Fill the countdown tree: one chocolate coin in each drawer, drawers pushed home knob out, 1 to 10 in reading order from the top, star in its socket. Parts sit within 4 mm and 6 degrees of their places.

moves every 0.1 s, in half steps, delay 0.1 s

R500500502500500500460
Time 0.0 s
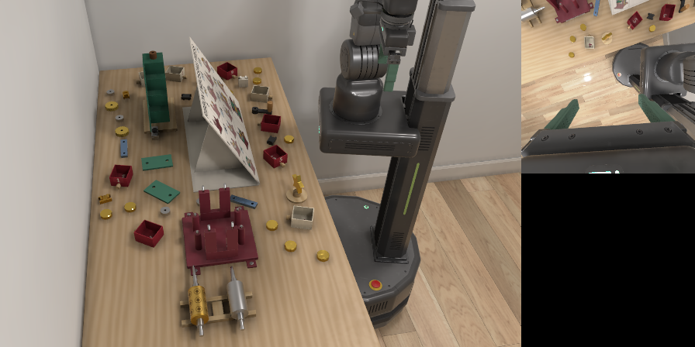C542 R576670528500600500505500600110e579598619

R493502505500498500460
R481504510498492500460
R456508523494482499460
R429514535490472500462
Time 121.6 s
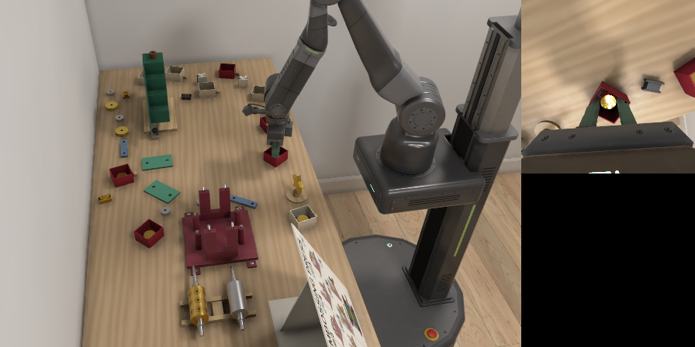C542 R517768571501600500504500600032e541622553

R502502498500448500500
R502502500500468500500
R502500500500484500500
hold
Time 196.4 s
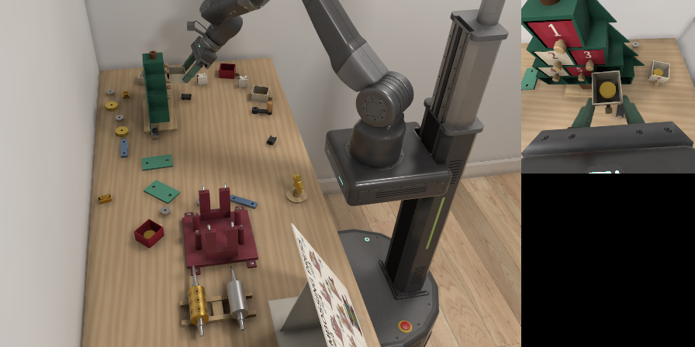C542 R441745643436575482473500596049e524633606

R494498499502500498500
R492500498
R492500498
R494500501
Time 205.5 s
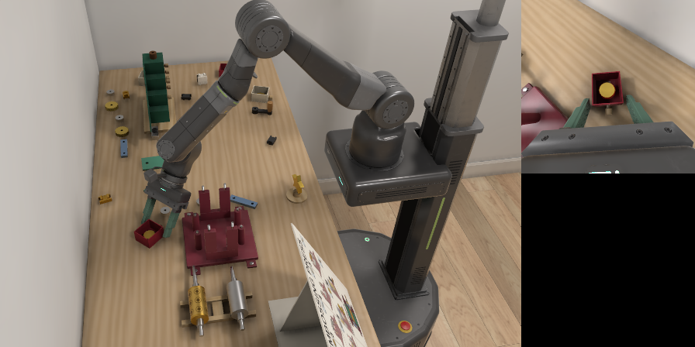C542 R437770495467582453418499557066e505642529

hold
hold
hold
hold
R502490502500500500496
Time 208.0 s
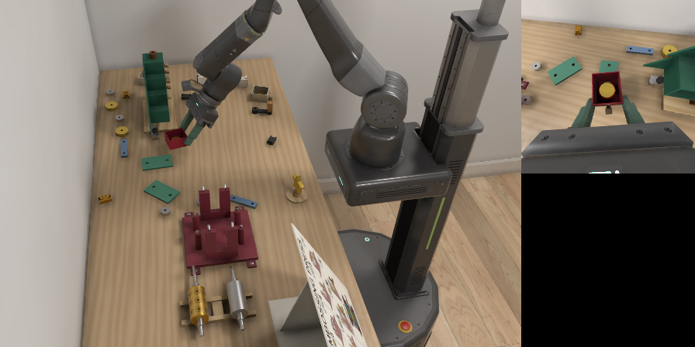C542 R448756577445579474458500591049e518625574

R516492606500520500500
R512494603500520502500
R509496596501518504500
R497498571501512506500
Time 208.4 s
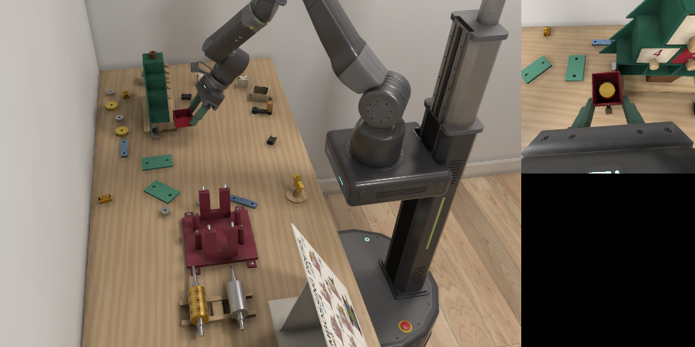C542 R451755601441579482471500596049e522625585

R484498544498504508500
R482500518499500506500
R487500505499498504500
R495498497
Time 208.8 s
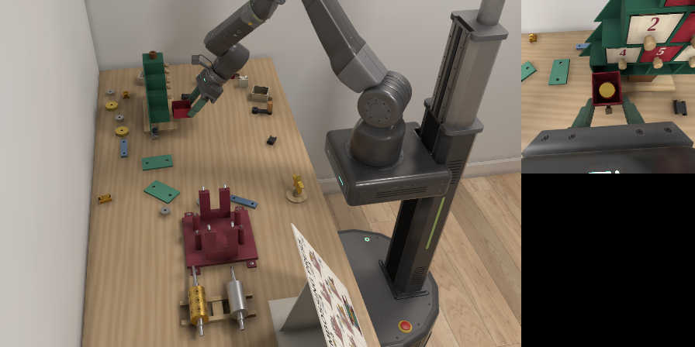C542 R448755609437576483474500597049e522627592

R498496498
hold
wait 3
R503498497
hold
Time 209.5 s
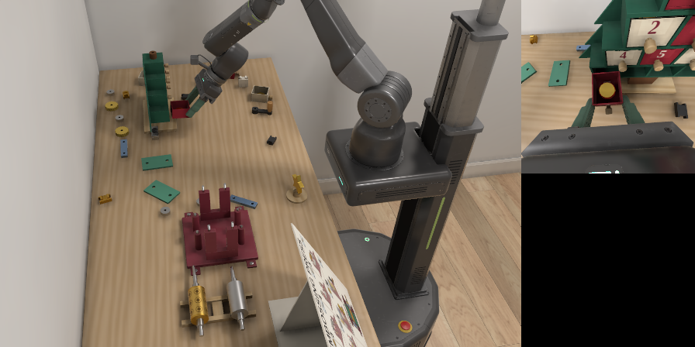C542 R447755609437576483474500597049e521628592

hold
hold
R500498498
R497500497
R494500499
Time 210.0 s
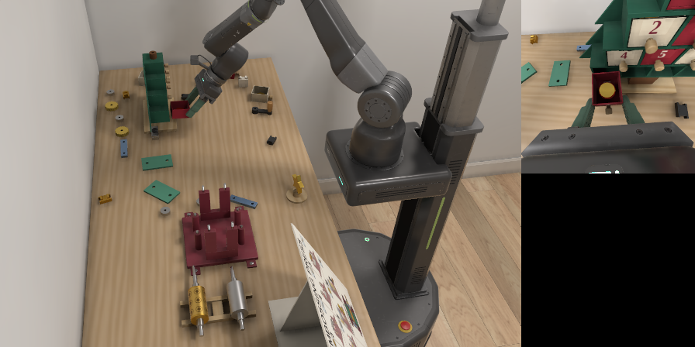C542 R447755609437576483474500597049e521628592

R494500499
R494500499
R494502501
R492500498500502498500
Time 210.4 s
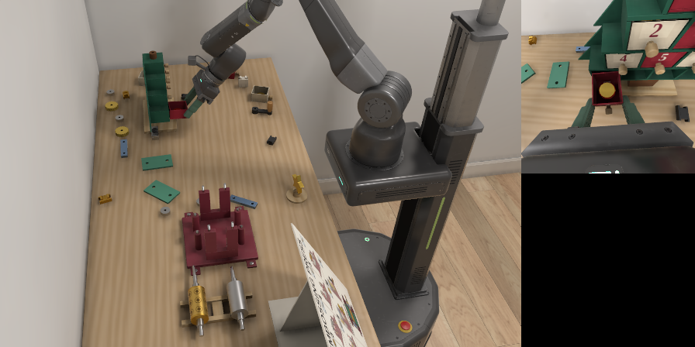C542 R445755609437576483474500597049e520629591

R491496494501504494500
R484494490502506492500
R480492489504508491500
R476492489504510491500
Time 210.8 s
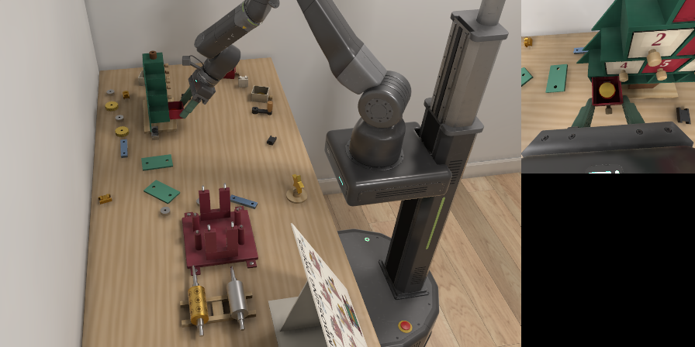C542 R442755608440579486477500597049e519629589

R475492490502508492500
R481496494501504494500
R489498495
hold
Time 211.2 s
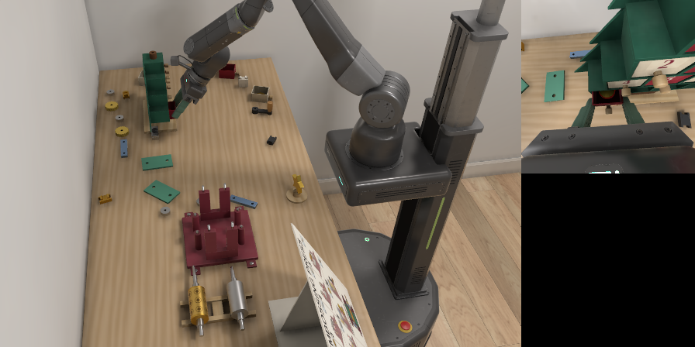C542 R437754606444582489482500598049e516629583

hold
hold
R502498498500500500511
hold
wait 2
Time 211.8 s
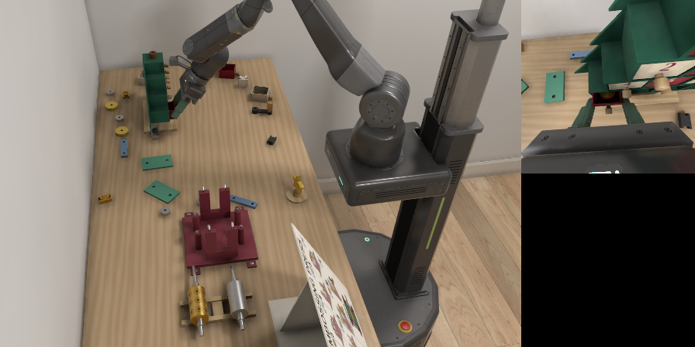C542 R437754606444582490482500598049e516629583

hold
hold
R510500500
R528504504500500502500
R535504508
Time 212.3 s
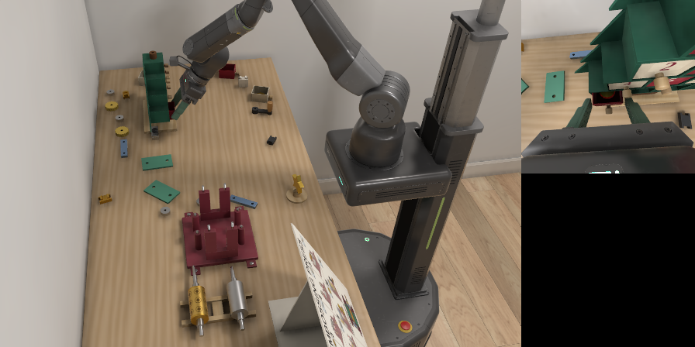C542 R437754606444582489482500598060e516629583

R527504508
R513504513
R502504521
R493502521
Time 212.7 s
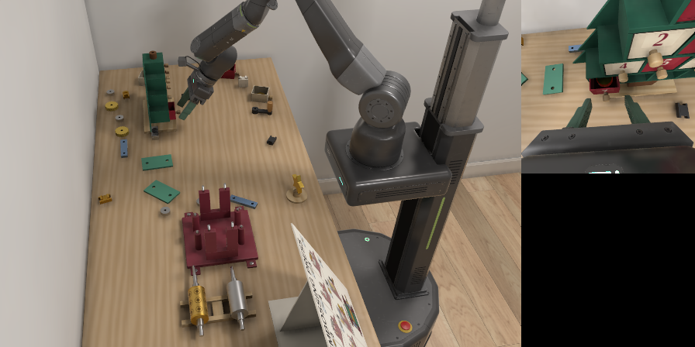C542 R442756608443582489482500598060e518629586

R485500511
R477498503
R474496496
R475496494
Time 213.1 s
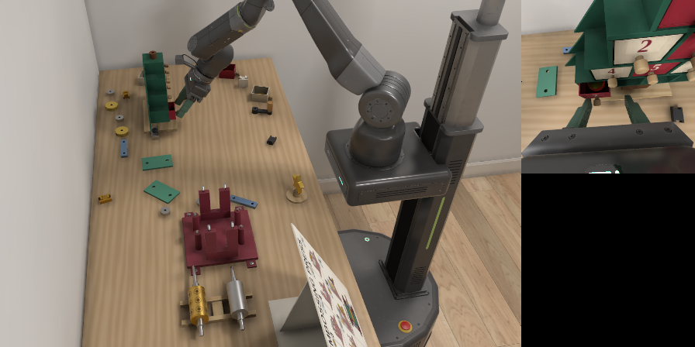C542 R439756611443582489482500598060e516631587

R479498493
R487498495
hold
hold
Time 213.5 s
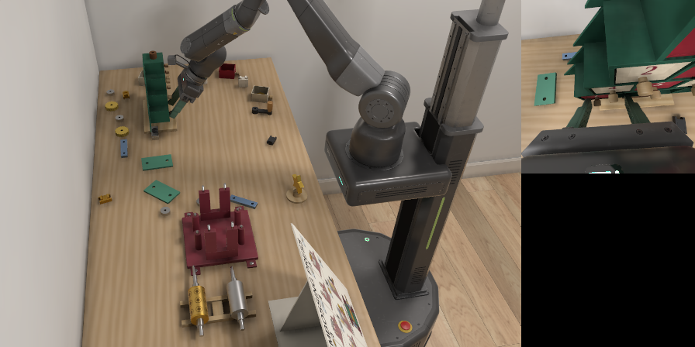C542 R434756611444582489482500598060e514632586

R500498498
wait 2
R508496500
R520496504
R531494519500502500500
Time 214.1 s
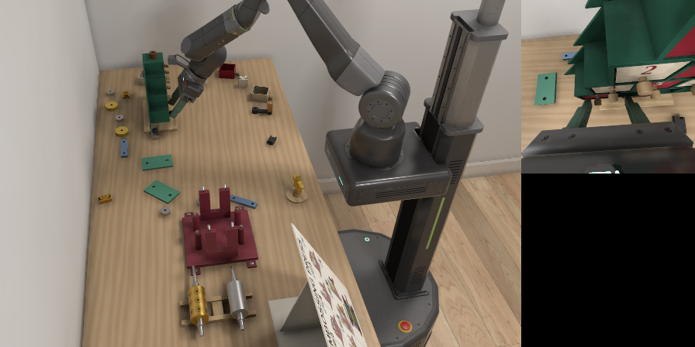C542 R435756611443582489482500598060e514632586

R533494538500504500506
R520496568500506500500
R502500595500508500500
R487502614500510500500
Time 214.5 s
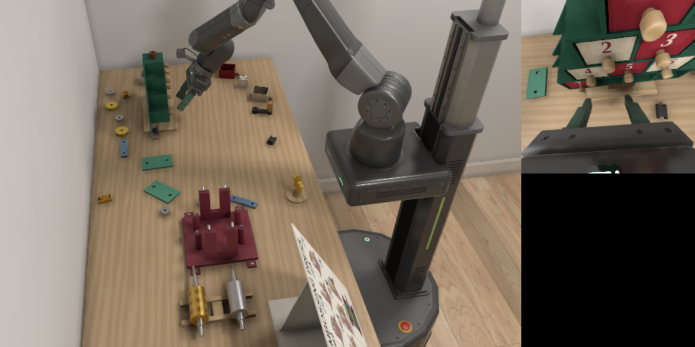C542 R439755622443582491485500599060e517631591

R481502623500512500500
R479502624502514500500
R477504624502514500500
R477504624502512500500
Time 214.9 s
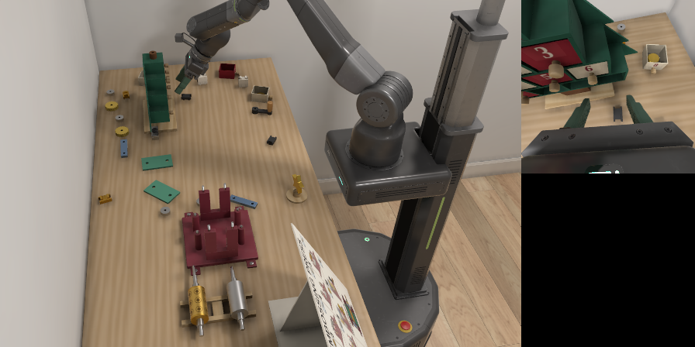C542 R435757649443582496494500600066e516640603

R473502621502512500500
R460502598500512500500
R446504570500512502500
R439510536502510502500
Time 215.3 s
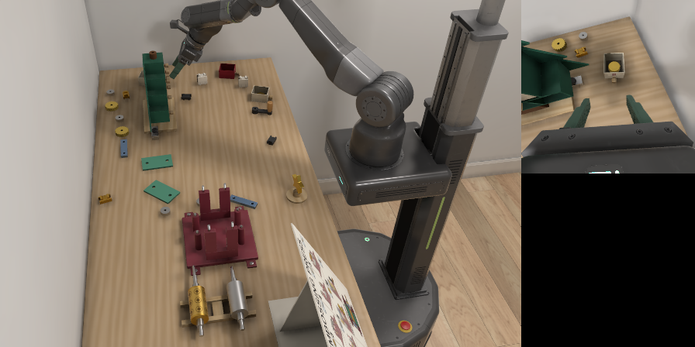C542 R427758673443582501502501600066e512653614

R441514509502508500500
R458514495
R480512496
R495506497502502502500
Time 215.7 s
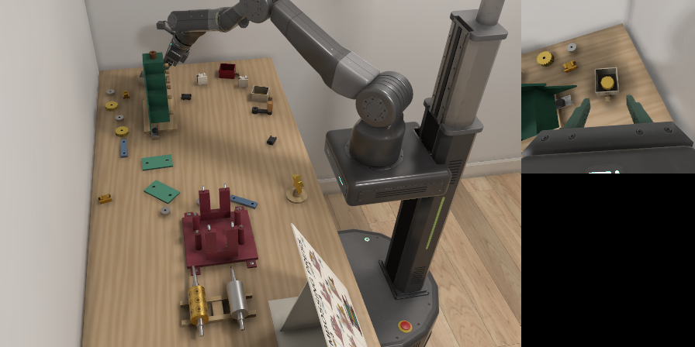C542 R416761675443582504507500600066e506665615

R500500498
hold
hold
R498502500
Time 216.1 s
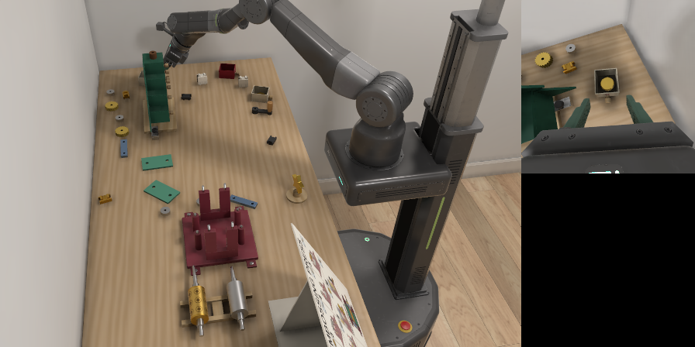C542 R416762676443582505508500600066e506666615

R494508499
R486518499
R482522500
R482526498
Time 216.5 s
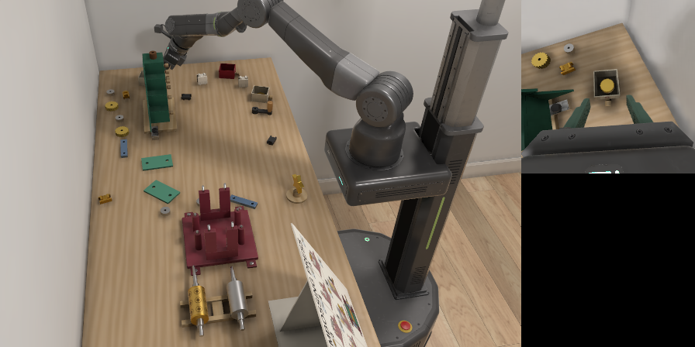C542 R413765676443582505508500600066e504669615

R484522498
R488516499
R494508501
hold
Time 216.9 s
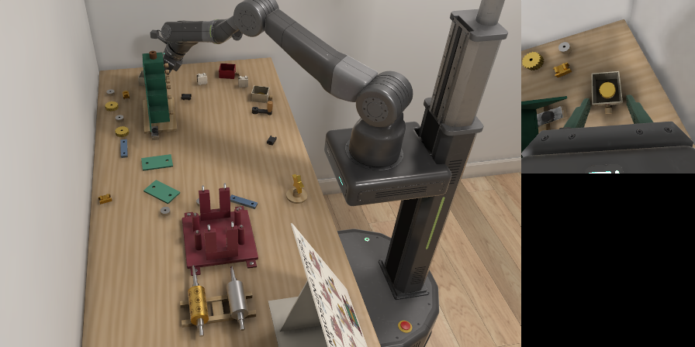C542 R410770676443582505508500600066e502675615

hold
R500496498500500500480
hold
hold
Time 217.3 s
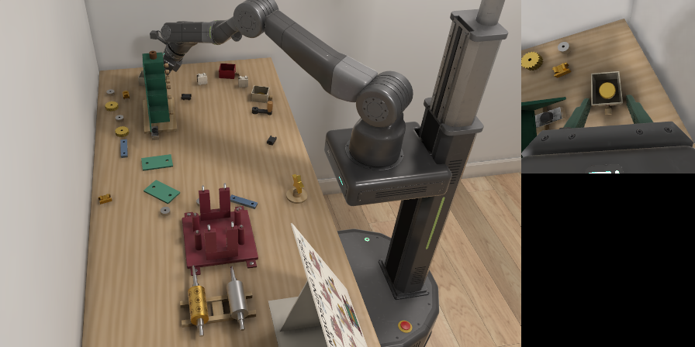C542 R409770676443582504508500600066e502676616

hold
hold
hold
R502490498
R504480499
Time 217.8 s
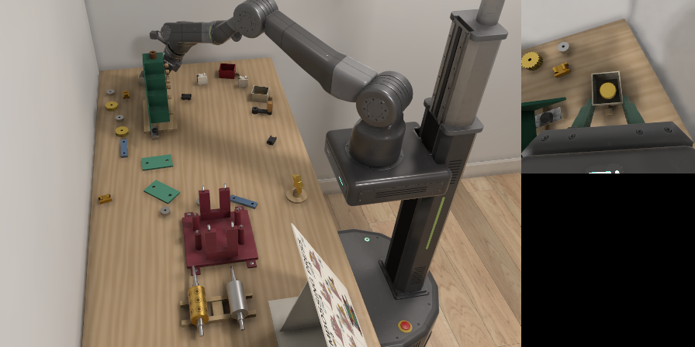C542 R409770676443582504508500600049e502676615

R511462496500496500500
R520446494500492500500
R532434493500488502500
R543428491500484502500
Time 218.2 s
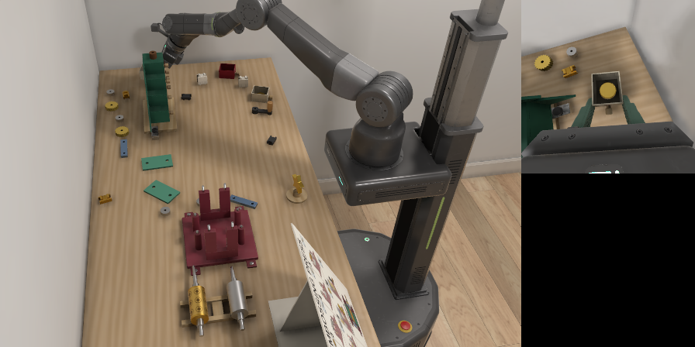C542 R412761675442582502504500600049e504670615

R552426485500482502500
R556428478500482500500
R555438473500486500500
R552452470498492500500
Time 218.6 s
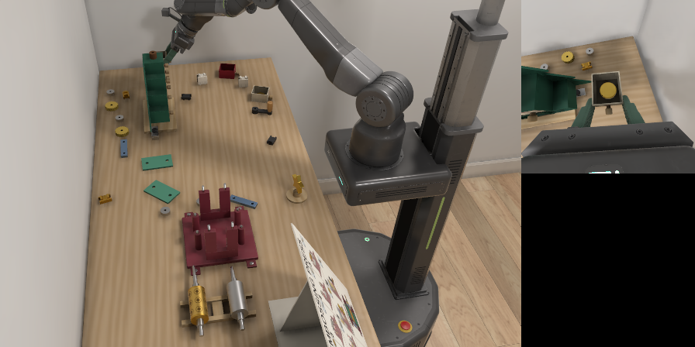C542 R423746672442581495491499600049e512654615

R546462467498494500500
R545466465500496502500
R547468461500496502500
R551470456
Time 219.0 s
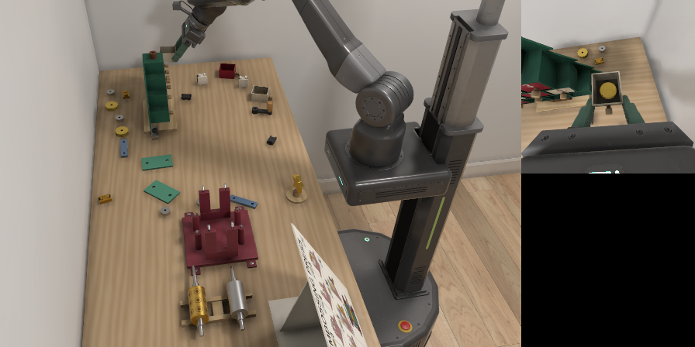C542 R433738665441580493488500599049e519641611

R552480448500496500500
R553494438500494502500
R547518424500492502500
R539540416500492502500
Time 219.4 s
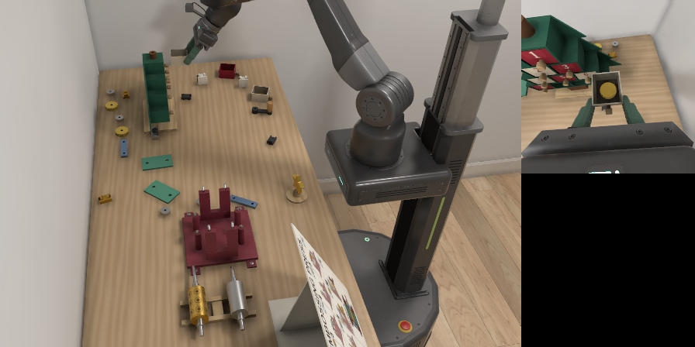C542 R444736653440580491484500599049e527630605

R529552414
R521552416498500502500
R510550416497504503500
R504548419499508504500
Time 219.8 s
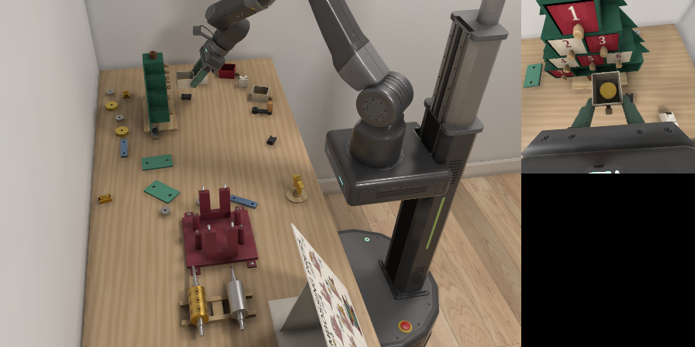C542 R449747635439579489482500598049e527627600

R492538433499510506500
R482526451498510508500
R479514473499508506500
R487504487499504504500
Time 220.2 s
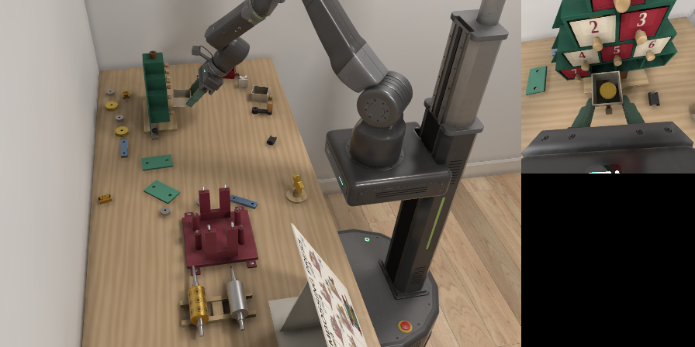C542 R446755622435576493490500599049e522629596

R495498495
R500498498500500502500
hold
hold
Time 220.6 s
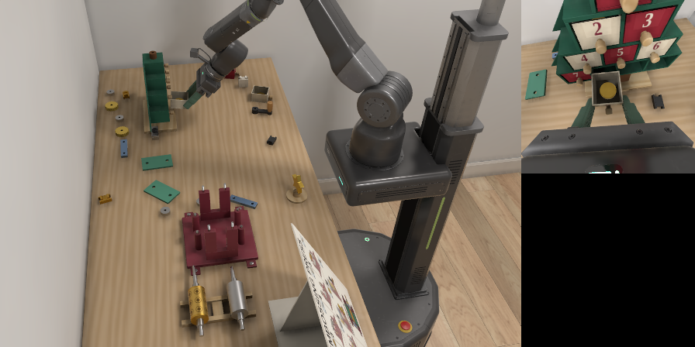C542 R445755621434575493491501600049e521630595

R498496500
R494498499
R495500497500502498500
R495500495
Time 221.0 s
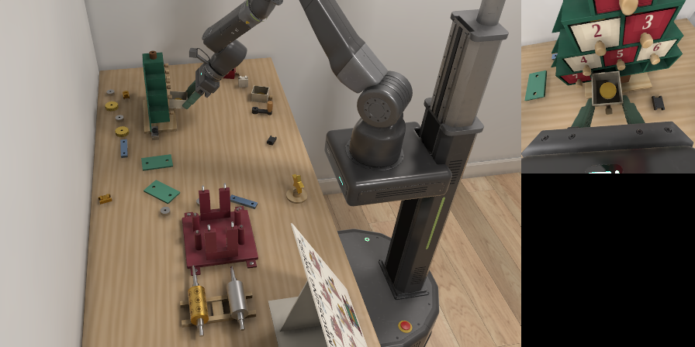C542 R444755621434575493491501600049e521630595

R493498494502500500500
R493500494
R493498496500498498500
R490496498501494494500
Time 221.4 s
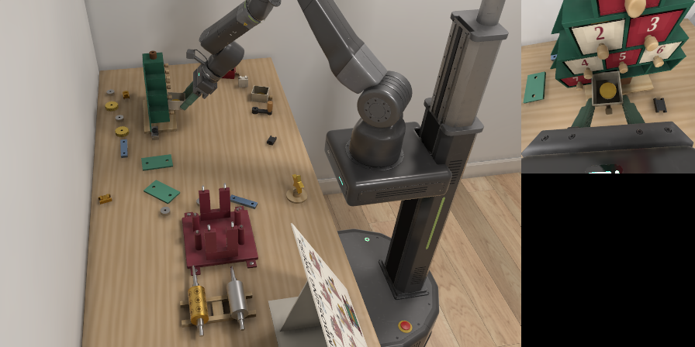C542 R442756620435576494491500600049e520630594

R484494498502492492500
R478492499500492490500
R476492499502492490500
R478494497502494490500
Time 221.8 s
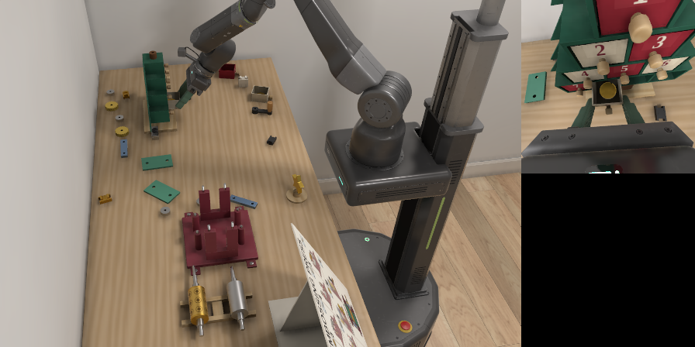C542 R438755620440580491485501599049e517631592

R482496498501496494500
R486496497
hold
hold
